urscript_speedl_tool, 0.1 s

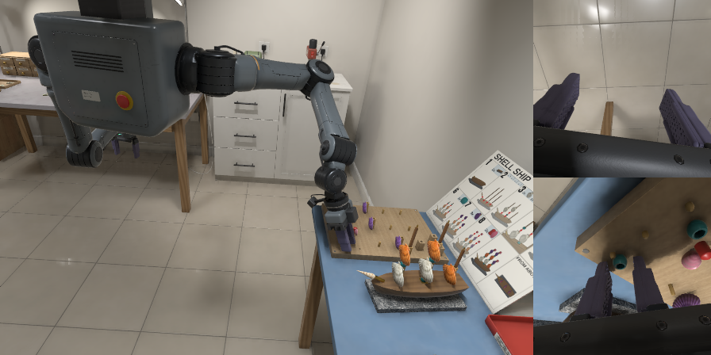R 276 631 707, 36 91 -22, 52 0 85, 27. L -621 720 1369, 0 100 0, -97 0 25, 94. Base. Camera 1430, 3 51 86, 100 -6 0

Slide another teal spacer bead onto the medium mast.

speedl(in_tool([0.000, 0.000, 0.000, 0.00, 0.00, 0.00]), a=5) # right
rq_move(254) # right
speedl(in_tool([0.000, 0.000, 0.000, 0.00, 0.00, 0.00]), a=5) # left
rq_move(0) # left
set_base([0.000, 0.000, 0.00])
